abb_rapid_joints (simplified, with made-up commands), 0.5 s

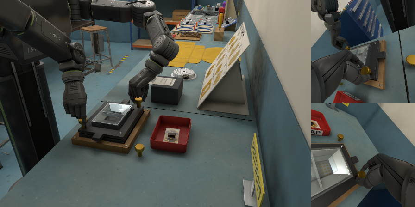R joints 115 23 -135 129 66 -81 154, 423 -149 76, 0 1 -100, 69 -73 -1, 10, tips 15 24 104, 14 55 105, 6 38 53, -9 36 47, -18 35 43. L joints 87 26 -102 76 129 -70 -87, 500 45 75, 0 -1 -100, 58 81 -1, 11, tips 13 -24 104, 13 -56 106, 6 -37 52, -8 -36 47, -18 -36 43. Torso joints 662. Base. Camera 929 -600 473, -43 77 -47, 87 49 -1
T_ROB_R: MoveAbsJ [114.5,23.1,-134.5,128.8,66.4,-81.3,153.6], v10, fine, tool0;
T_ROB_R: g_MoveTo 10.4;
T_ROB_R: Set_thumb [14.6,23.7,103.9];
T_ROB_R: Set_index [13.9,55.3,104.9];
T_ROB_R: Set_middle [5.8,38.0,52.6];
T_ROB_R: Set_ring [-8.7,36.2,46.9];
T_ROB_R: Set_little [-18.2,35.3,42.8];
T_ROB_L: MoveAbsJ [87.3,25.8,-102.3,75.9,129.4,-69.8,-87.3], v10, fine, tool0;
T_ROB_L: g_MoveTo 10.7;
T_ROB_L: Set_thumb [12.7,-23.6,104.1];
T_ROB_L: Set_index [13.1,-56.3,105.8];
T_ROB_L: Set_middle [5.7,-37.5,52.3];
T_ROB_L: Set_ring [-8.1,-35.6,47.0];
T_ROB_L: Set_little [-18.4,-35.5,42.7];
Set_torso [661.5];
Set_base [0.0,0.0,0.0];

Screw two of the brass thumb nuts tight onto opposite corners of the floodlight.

T_ROB_R: MoveAbsJ [120.0,27.0,-142.6,135.6,49.7,-69.2,138.5], v80, fine, tool0;
T_ROB_R: g_MoveTo 14.1;
T_ROB_R: Set_thumb [14.6,21.3,104.2];
T_ROB_R: Set_index [13.6,58.3,105.4];
T_ROB_R: Set_ring [-9.0,35.5,47.2];
T_ROB_R: Set_little [-17.8,35.3,42.9];
T_ROB_L: MoveAbsJ [90.9,33.3,-107.0,89.0,123.7,-50.2,-60.2], v150, fine, tool0;
T_ROB_L: g_MoveTo 14.6;
T_ROB_L: Set_thumb [12.3,-21.3,104.3];
T_ROB_L: Set_index [13.6,-59.6,106.2];
T_ROB_L: Set_middle [5.7,-37.5,52.2];
T_ROB_L: Set_ring [-8.2,-35.8,46.8];
T_ROB_L: Set_little [-18.2,-35.5,42.6];
Set_base [0.1,0.0,0.0];
